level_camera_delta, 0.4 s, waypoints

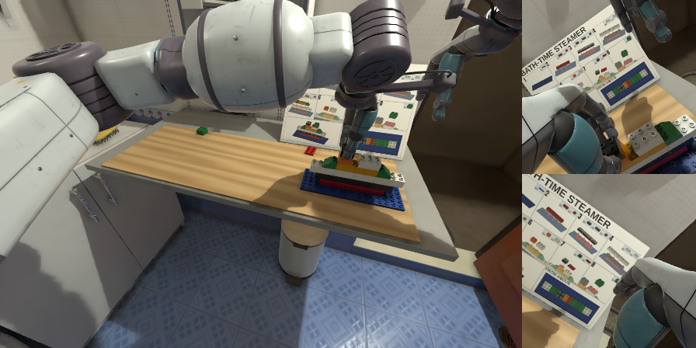R 423 175 515, 0 100 -1, 30 0 95, 85, tips 21 -14 152, 22 130 152, 9 55 93. L 212 251 432, 3 100 4, -33 5 -94, 25, tips 22 -34 153, 34 -79 154, 10 -79 154. Base. Head 11 38. Camera 387, 0 61 79, 100 0 0

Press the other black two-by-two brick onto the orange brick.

R500500500500500500499t500499500i500500500m500500500 L500502503500500500485t504466487i497518494m498517492 B500500500
